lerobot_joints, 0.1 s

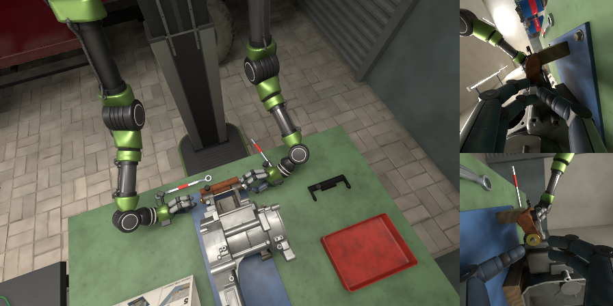R joints 21 13 55 46 -90 -120, 476 -149 872, 0 100 0, 0 0 100, 31, tips 0 -25 130, 12 24 131, -12 24 131. L joints 8 4 63 60 -67 -136, 479 48 865, 0 -100 0, 45 0 -89, 2, tips 0 9 142, 12 -18 148, -12 -3 143. Torso joints 725. Base. Camera 717 -54 1682, -43 10 -90, 33 94 -5
{"right_j1.pos": 21.2, "right_j2.pos": 12.6, "right_j3.pos": 54.9, "right_j4.pos": 45.7, "right_j5.pos": -90.5, "right_j6.pos": -120.4, "right_grip.pos": 25, "right_thumb_x.pos": 0.0, "right_thumb_y.pos": -24.8, "right_thumb_z.pos": 129.6, "right_index_x.pos": 11.5, "right_index_y.pos": 23.9, "right_index_z.pos": 130.6, "right_middle_x.pos": -11.5, "right_middle_y.pos": 23.7, "right_middle_z.pos": 130.9, "left_j1.pos": 7.9, "left_j2.pos": 4.4, "left_j3.pos": 63.1, "left_j4.pos": 60.0, "left_j5.pos": -67.2, "left_j6.pos": -135.6, "left_grip.pos": 2, "left_thumb_x.pos": 0.0, "left_thumb_y.pos": 8.7, "left_thumb_z.pos": 142.3, "left_index_x.pos": 11.5, "left_index_y.pos": -18.4, "left_index_z.pos": 148.0, "left_middle_x.pos": -11.5, "left_middle_y.pos": -2.7, "left_middle_z.pos": 143.0, "t1.pos": 724.5, "forward.pos": 0.0, "left.pos": 0.0, "turn_left.pos": 0.0}

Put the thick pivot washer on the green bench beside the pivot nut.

{"right_j1.pos": 20.8, "right_j2.pos": 12.4, "right_j3.pos": 55.1, "right_j4.pos": 45.8, "right_j5.pos": -90.1, "right_j6.pos": -120.2, "right_grip.pos": 25, "right_thumb_x.pos": 0.0, "right_thumb_y.pos": -25.5, "right_thumb_z.pos": 129.5, "right_index_x.pos": 11.5, "right_index_y.pos": 23.5, "right_index_z.pos": 130.7, "right_middle_x.pos": -11.5, "right_middle_y.pos": 24.0, "right_middle_z.pos": 131.0, "left_j1.pos": 7.6, "left_j2.pos": 3.8, "left_j3.pos": 63.8, "left_j4.pos": 59.7, "left_j5.pos": -67.0, "left_j6.pos": -135.5, "left_grip.pos": 0, "left_thumb_x.pos": 0.0, "left_thumb_y.pos": -3.9, "left_thumb_z.pos": 135.4, "left_index_x.pos": 11.5, "left_index_y.pos": 1.5, "left_index_z.pos": 140.0, "left_middle_x.pos": -11.5, "left_middle_y.pos": -7.4, "left_middle_z.pos": 145.5, "t1.pos": 724.5, "forward.pos": 0.1, "left.pos": 0.1, "turn_left.pos": 0.0}
